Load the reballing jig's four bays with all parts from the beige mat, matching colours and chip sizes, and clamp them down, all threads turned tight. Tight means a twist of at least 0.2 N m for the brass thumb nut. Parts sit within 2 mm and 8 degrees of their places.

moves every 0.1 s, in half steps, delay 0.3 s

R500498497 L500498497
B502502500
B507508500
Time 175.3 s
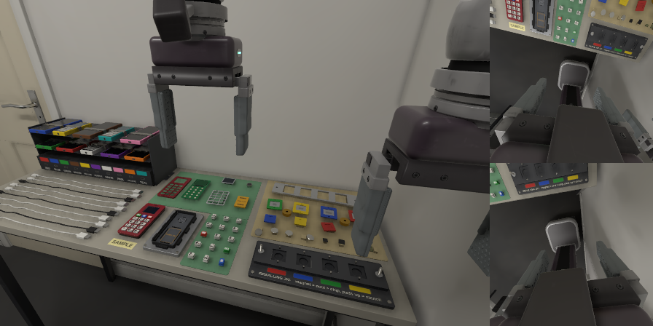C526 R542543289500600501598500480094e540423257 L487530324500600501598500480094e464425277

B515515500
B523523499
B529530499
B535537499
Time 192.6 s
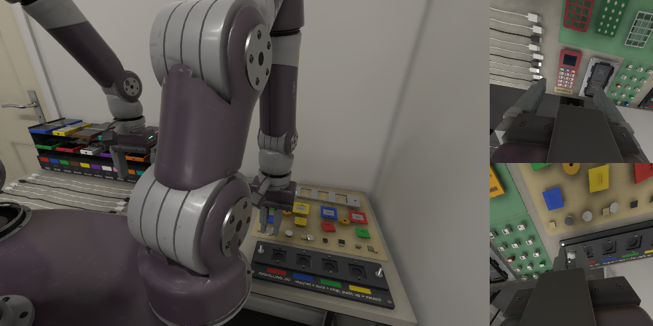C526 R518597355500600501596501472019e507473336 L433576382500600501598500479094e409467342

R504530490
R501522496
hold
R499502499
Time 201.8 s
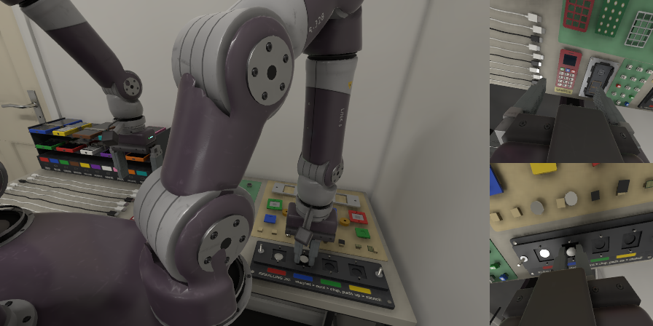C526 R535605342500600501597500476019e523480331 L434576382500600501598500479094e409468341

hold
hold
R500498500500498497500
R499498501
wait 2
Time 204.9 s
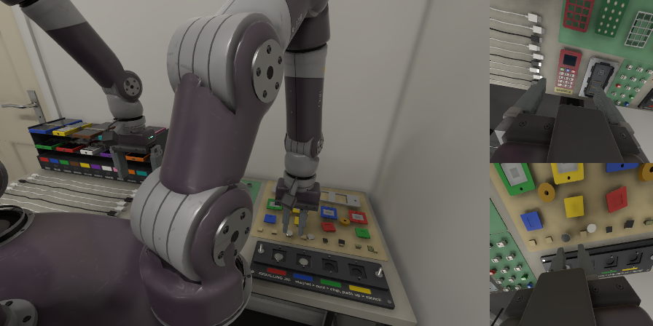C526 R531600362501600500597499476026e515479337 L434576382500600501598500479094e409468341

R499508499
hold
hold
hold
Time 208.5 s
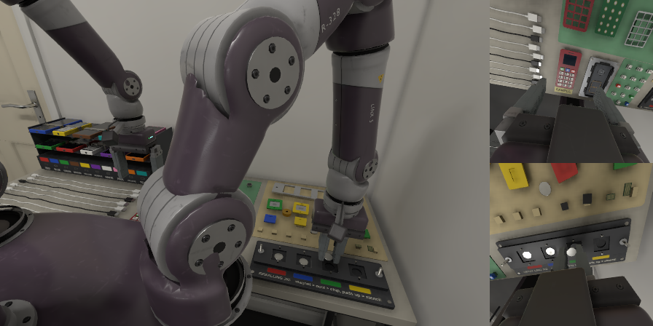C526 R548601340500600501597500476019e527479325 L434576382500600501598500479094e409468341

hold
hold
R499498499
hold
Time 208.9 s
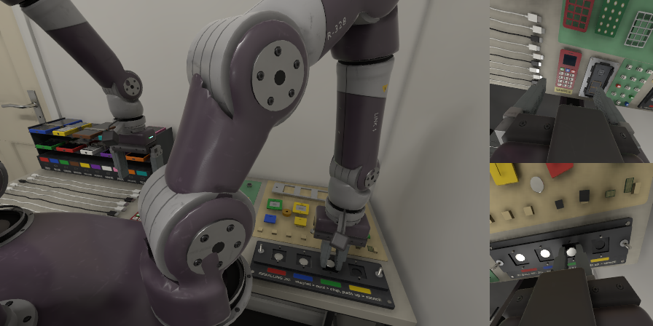C526 R549604339500600501597500476019e529481326 L434576382500600501598500479094e409468341

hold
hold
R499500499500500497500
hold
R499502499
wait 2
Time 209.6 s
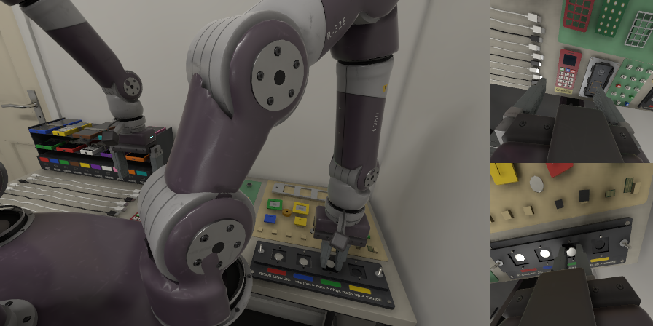C526 R549604339501600500597499476019e529481326 L434576382500600501598500479094e409468341

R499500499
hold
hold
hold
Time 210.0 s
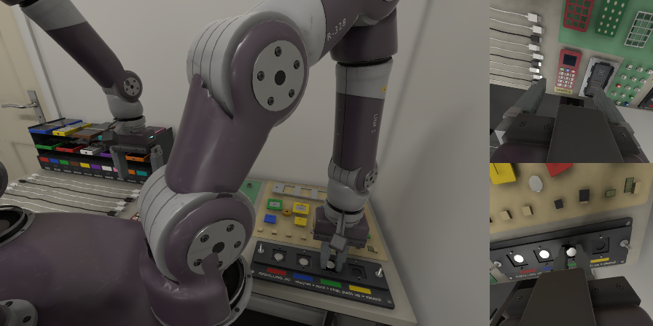C526 R549605339501600500597499476019e529482326 L434576382500600501598500479094e409468341

R499498499500500500504
hold
hold
hold
hold
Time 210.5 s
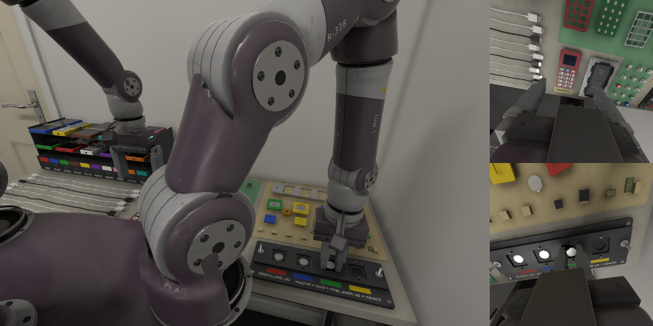C526 R549605339501600500597499476022e530482327 L434576382500600501598500479094e409468341

hold
R499490499
R497480500
R497472503500508500500
R495472509497518500503
R493480519493532504500
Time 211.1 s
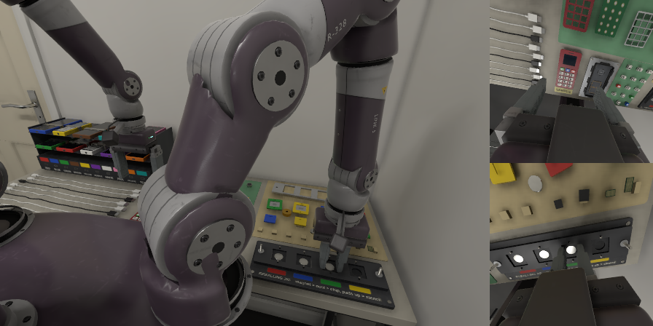C526 R549605339501600500597499476023e529482326 L434576382500600501598500479094e409468341

R492488529490548507500
R491496536490564510500
R487498540489576512500
R486498544492582514500
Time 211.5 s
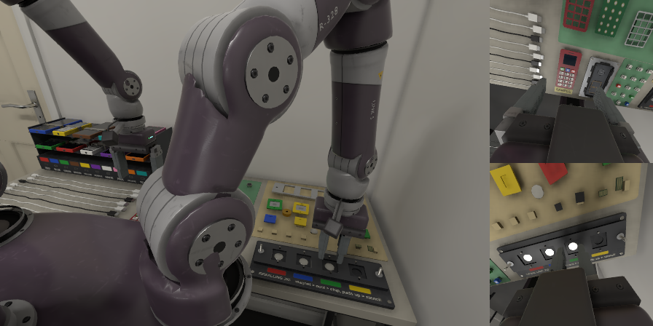C526 R548600341500600498593499464026e526479326 L433576382500600501598500479094e409468341

R486498547493584516500
R486498547496584519500
R486498544499580518500
R488500539502572516500
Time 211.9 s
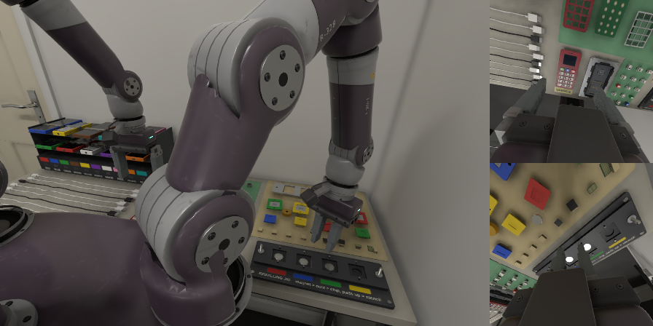C526 R546599350489599493562502422026e527482332 L434576382500600501598500479094e409468341

R491504533503560511500
R494512521503544508500
R495518511503528506500
R497520506
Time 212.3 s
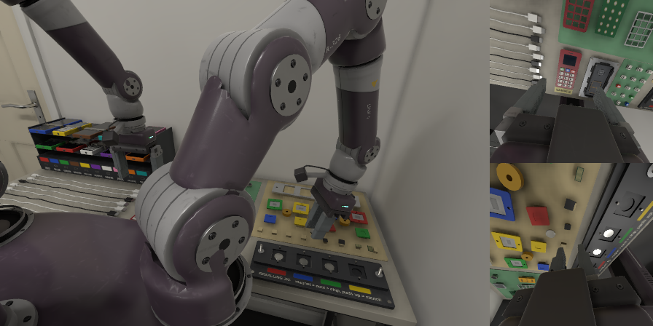C526 R544599359475597502510504401026e530485334 L434576382500600501598500479094e409468341

R499516501
R499508499
hold
R497498497
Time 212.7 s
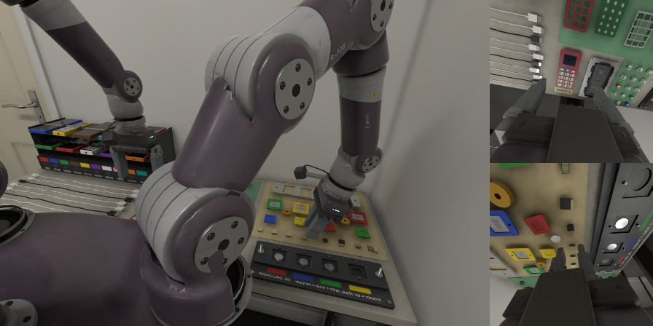C526 R543603363472595509487506401026e533488335 L434576382500600501598500479094e409468341

hold
hold
hold
hold
hold
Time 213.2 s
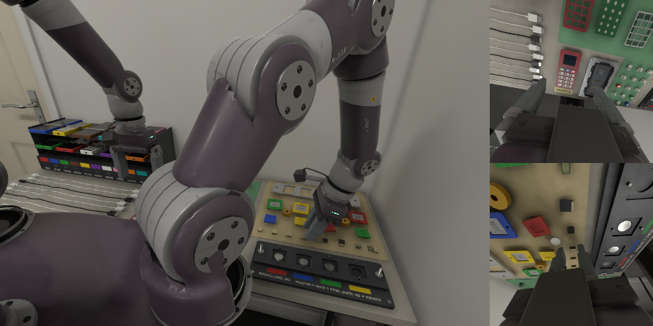C526 R543604363472596509487506401026e533489336 L434576382500600501598500479094e409468341

hold
R499484499500500497500
R499468499498498493500
R500452503495486482500
R499444507492470471514
R500446514493448463500
R502458518496432466500
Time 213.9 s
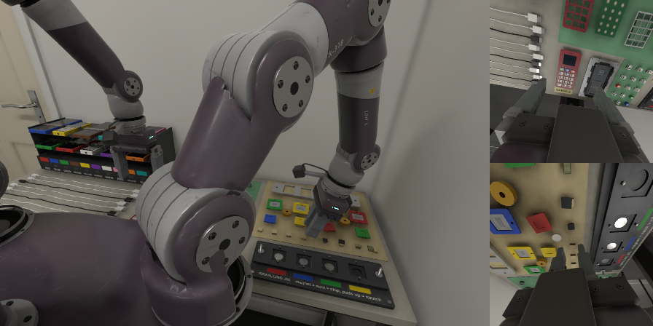C526 R543600363475597508489506401026e531486335 L434576382500600501598500479094e409468341

R505476524501418479500
R506492525502410489500
R506498525503408497500
R505498524500410500500
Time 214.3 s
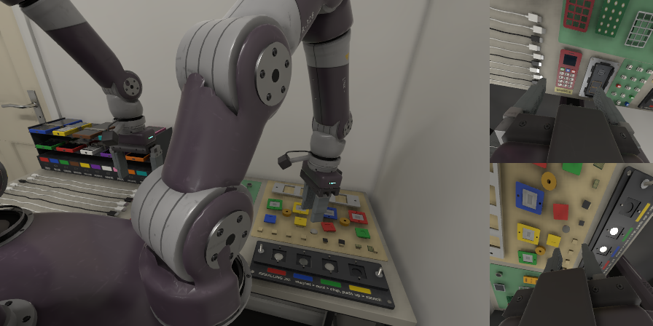C526 R544590366498600500530500405040e519478335 L433576382500600501598500479094e409468341

R503498523500418500500
R503498520501428501500
R502498513501446501500
R500498508501464499500
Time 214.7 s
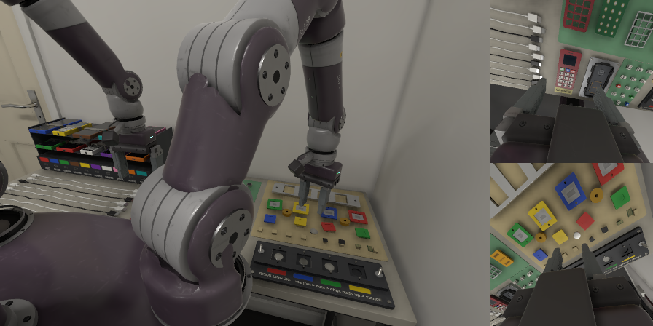C526 R545590372501600500583499444040e517479337 L434576382500600501598500479094e409468341

hold
R499498501500496500500
R499498499
hold
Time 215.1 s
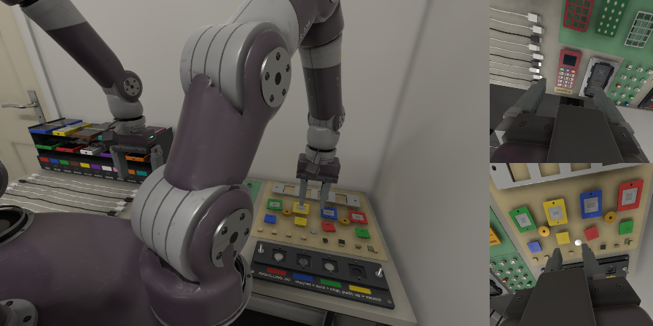C526 R546590375501600501597499476040e518480339 L434576382500600501598500479094e409468341

hold
R499498499
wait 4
R500498497500510500500
R500498494500522500486
R501498493500538500500
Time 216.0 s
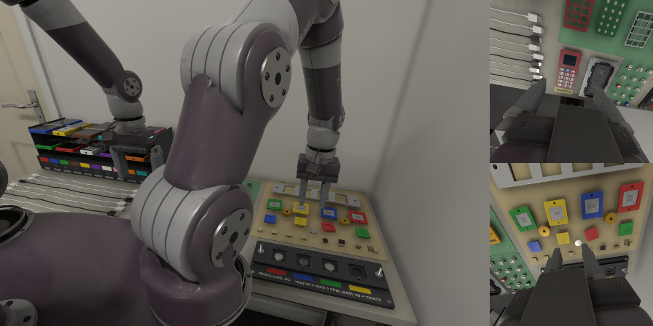C526 R546590375500600501597500476040e518480339 L434576382500600501598500479094e409468341

R501498490500554500500
R502498489500570500500
R504498487500578500500e506494497
R505498486500582500500e506494497
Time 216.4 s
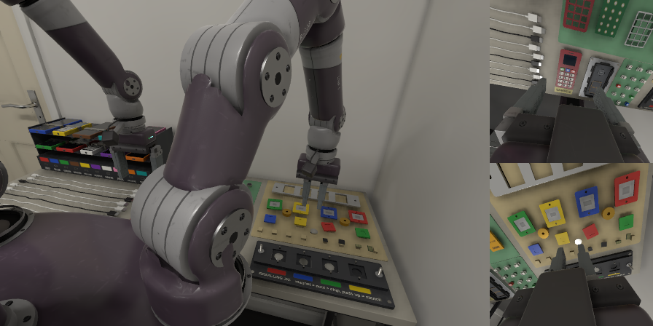C526 R546590374500600500592500461026e518480339 L434576382500600501598500479094e409468341

R505498486500584500500e504496496
R504500487500582500500e503500494
R504502487501576499500e504500496
R502518489500564497500e509506503
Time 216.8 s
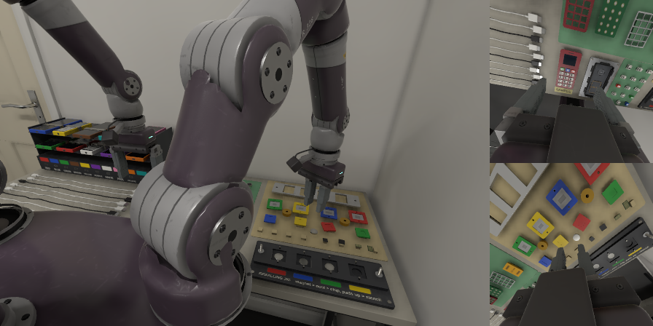C526 R547590372500600501559500419026e519479338 L434576382500600501598500479094e409467342

R501534490499548499500e515518514
R500546494500530500500e520528519
R498550496500514500500e522530521
R499542499e518526519
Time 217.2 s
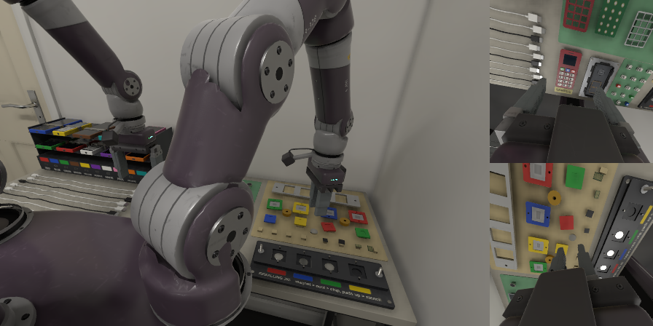C526 R548592370501600501508501400026e520479337 L433576382500600501598500479094e409467342

R499530499
R499514499
hold
hold
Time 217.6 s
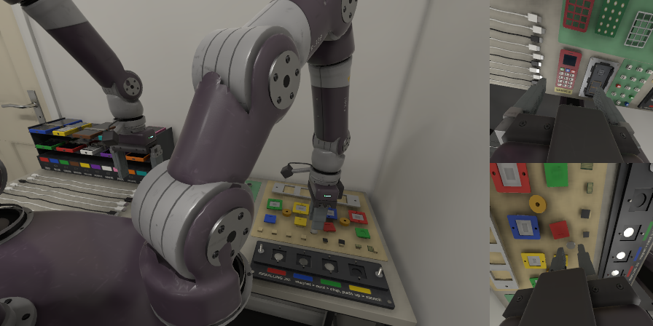C526 R549602369500600500493500400026e525485342 L434576382500600501598500479094e409467342

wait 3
R499502499
R497506500
R497512500
R497514500503500500500
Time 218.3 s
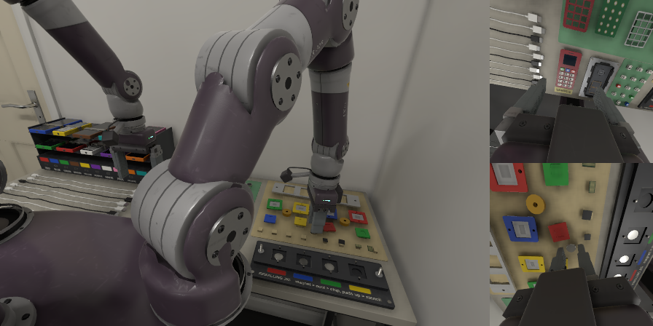C526 R549604369501600500494500400026e525487342 L434576382500600501598500479094e409467342

R499512499
R499506499
R499502499
hold
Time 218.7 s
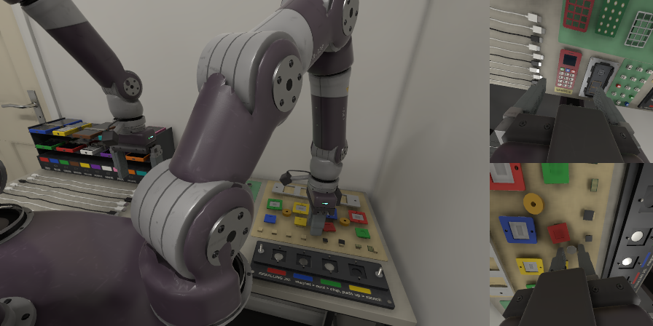C526 R548607369501600501494501400026e526488344 L434576382500600501598500479094e409467342

hold
R499498499500500500491
hold
hold
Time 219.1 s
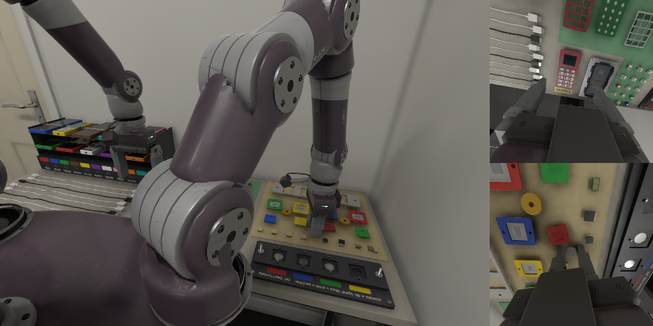C526 R548608369501600502494502400026e527489344 L434576382500600501598500479094e409467342

hold
R499498499500500500497
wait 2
R499484499
R499470499500498500500
R501456490500488500500
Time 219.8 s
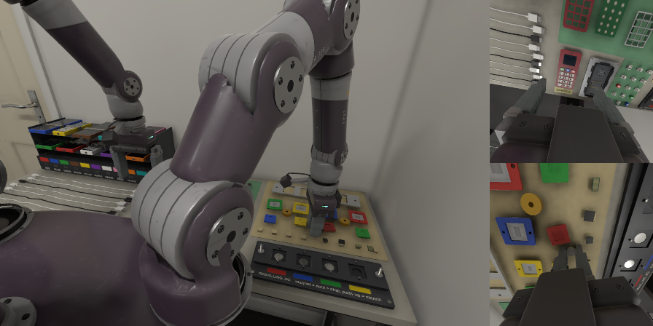C526 R548608369500600501494501400019e527489344 L434576382500600501598500479094e409467342

R508450477500476500500
R514456461500456500500
R521470446500438500500
R526486434499422499500
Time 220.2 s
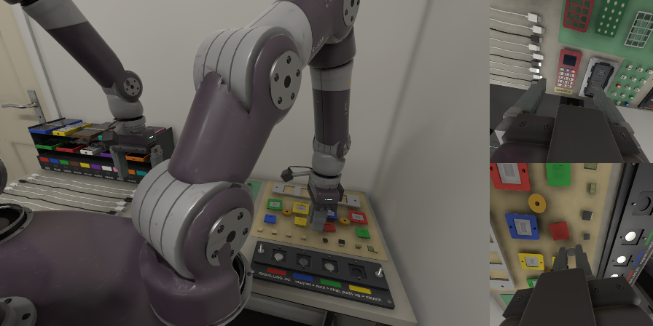C526 R549602368501600502500502400019e525486341 L434576382500600501598500479094e409467342

R529496426497412500500
R530498424497408500500
R530498424500410500500
R528500430499418499500
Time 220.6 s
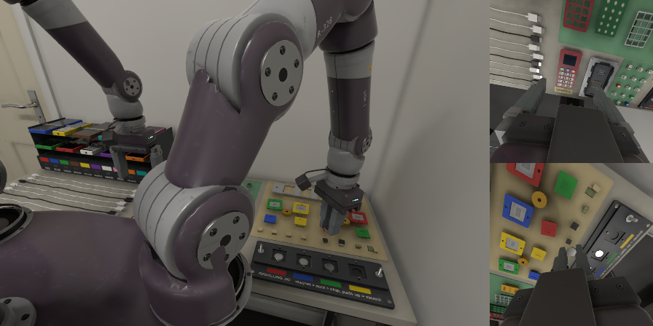C526 R555597354500600501553501415019e527480331 L434576382500600501598500479094e409467342

R524504437499428499500
R517516453499446499500
R510528469499464499500
R505532486499482499500
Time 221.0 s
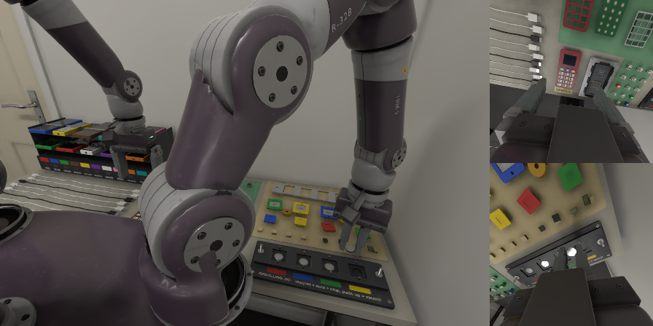C526 R560597341500600501589500455019e530479324 L434576382500600501598500479094e409467342

R501528496
R499516499
R497504497501500499500
hold
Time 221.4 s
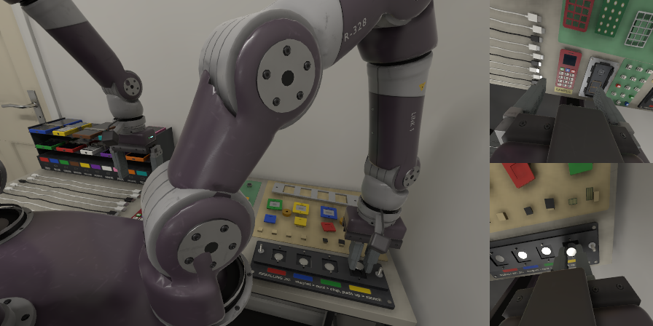C526 R563603336500600500597500476019e534482322 L434576382500600501598500479094e409467342

hold
R497498500
hold
hold
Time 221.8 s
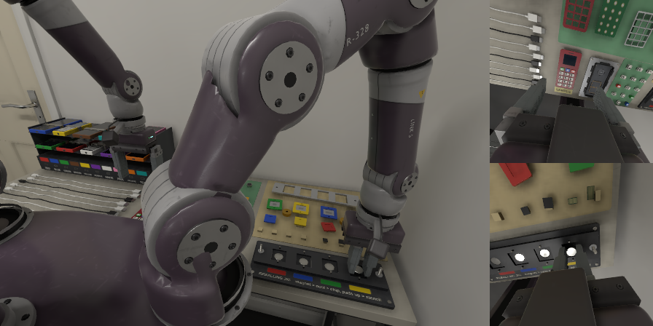C526 R563604335501600501597499476019e536484322 L434576382500600501598500479094e409467342

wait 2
R499500501
R499502501501500501500
hold
R499500499
R499500499
hold
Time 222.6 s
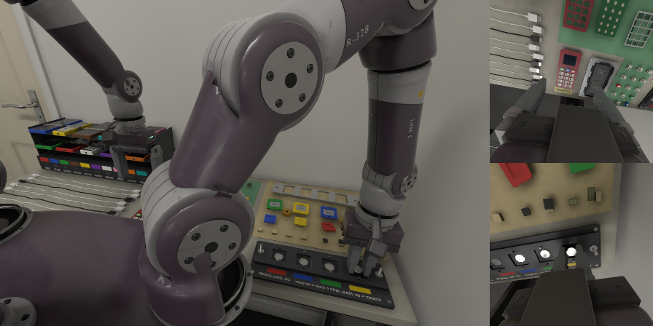C526 R563605336500600501597500476019e536484323 L434576382500600501598500479094e409467342

hold
hold
R497498500500500500504
hold
hold
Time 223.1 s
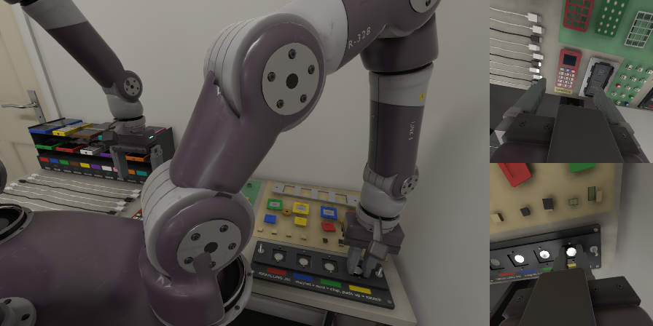C526 R563605336500600501597500476019e536485323 L434576382500600501598500479094e409467342

R499498499
hold
hold
hold
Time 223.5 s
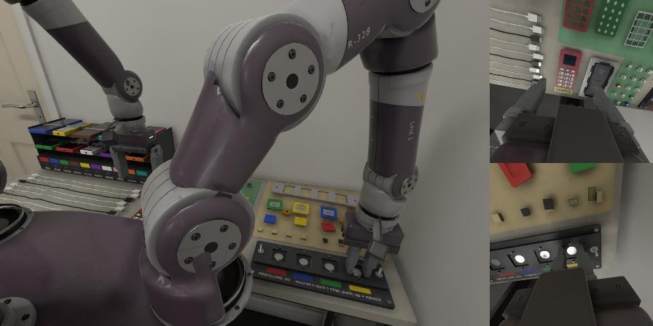C526 R563605336500600501597500476023e536485323 L434576382500600501598500479094e409467342

hold
R499486499
R500472503
R511462521
R522460543500500500515
R537472568500498500500
R546486588
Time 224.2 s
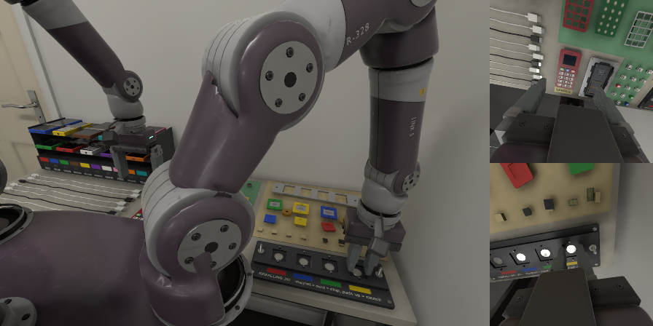C526 R563603336500600501597500476023e535483322 L434576382500600501598500479094e409467342

R551496595499498499500
R551502592
R538516574501498499500
R524526550
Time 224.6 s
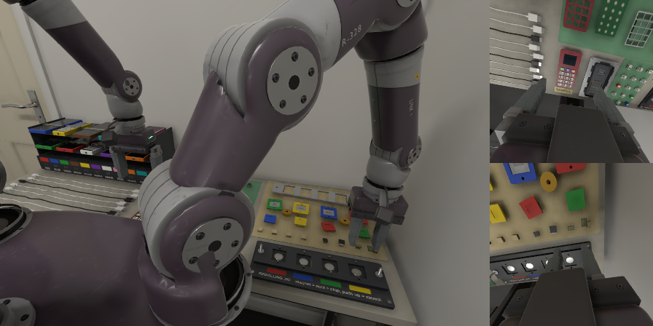C526 R570597350500600501597500477038e535484328 L434576382500600501598500479094e409467342

R513528524
R503526506
hold
R497504497
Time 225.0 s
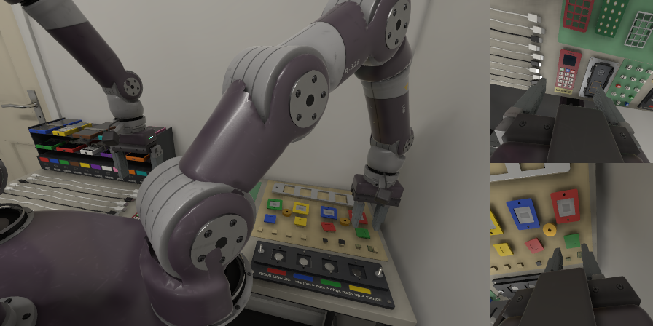C526 R579600365500600500598500478038e539493337 L434576382500600501598500479094e409467342

hold
hold
hold
hold
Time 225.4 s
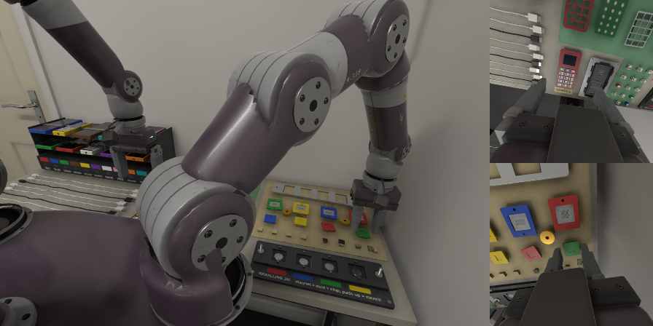C526 R579604366500600501598500478038e540496338 L434576382500600501598500479094e409467342

hold
R499500499
R499504499
R499506499
R499508499
R497508497
R497506497
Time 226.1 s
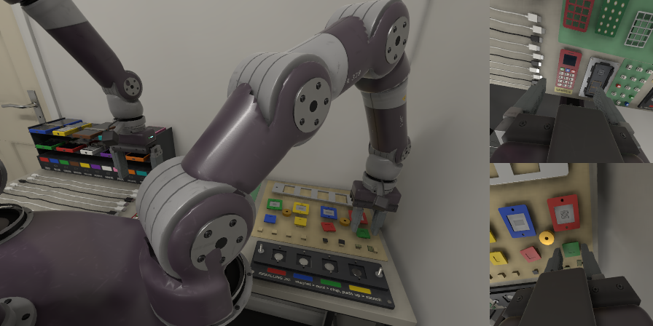C526 R580605366500600501598500478038e541496338 L434576382500600501598500479094e409467342

hold
hold
R497498500500500500490
hold
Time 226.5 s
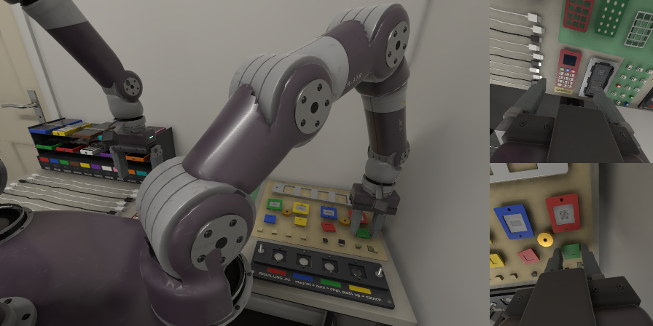C526 R580606366500600501598500478038e541497338 L434576382500600501598500479094e409467342

hold
hold
R499498499500500500496
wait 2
R497484497
R493472493
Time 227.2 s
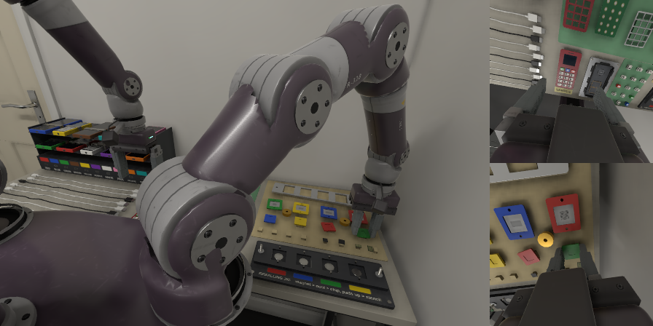C526 R579606366500600500598500478032e541498338 L434576382500600501598500479094e409467342

R474464478
R452464458
R426474436500502500500
R410488421
